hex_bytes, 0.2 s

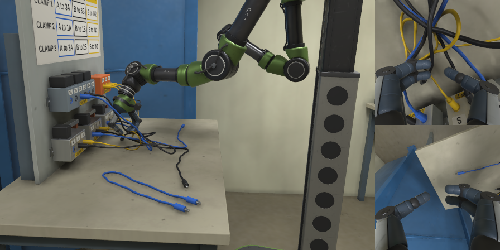R 126 183 1638, -33 94 8, -27 -1 -96, 26, tips 0 -22 130, 12 21 130, -12 21 131. L -233 349 1222, 2 100 -2, -68 0 -74, 22, tips 0 20 129, 12 -19 131, -12 -19 131. Base. Camera 405, 0 25 97, 100 -1 0

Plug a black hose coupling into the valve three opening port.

800800800800800800CCB8008008008008008008008008008217B882A800800800D2B800800800800800800800800800800800800
